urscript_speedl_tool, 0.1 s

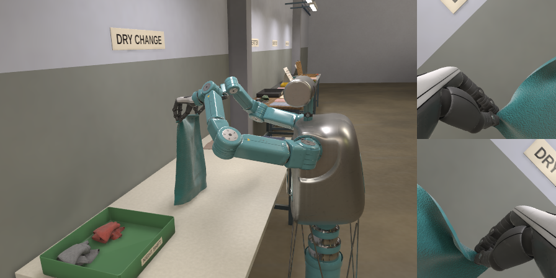R -71 296 1642, -44 89 12, -86 -46 23, 0, tips 13 38 125, 21 49 125, 6 52 126. L -148 287 1443, -41 89 22, 78 46 -42, 0, tips 14 -37 125, 22 -48 125, 7 -48 125. Base. Camera 1539, -1 26 96, 100 5 0

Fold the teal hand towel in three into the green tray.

speedl(in_tool([-0.010, 0.097, 0.052, -0.07, 0.01, 0.02]), a=5) # right
rq_move(255) # right
set_thumb([0.000, 0.000, 0.000]) # right
set_index([0.000, 0.000, 0.000]) # right
set_middle([0.000, 0.000, 0.000]) # right
speedl(in_tool([-0.012, -0.096, 0.052, 0.10, -0.01, -0.08]), a=5) # left
rq_move(255) # left
set_thumb([0.000, 0.000, 0.000]) # left
set_index([0.000, 0.000, 0.000]) # left
set_middle([0.000, 0.000, 0.000]) # left
set_base([0.000, 0.000, 0.00])
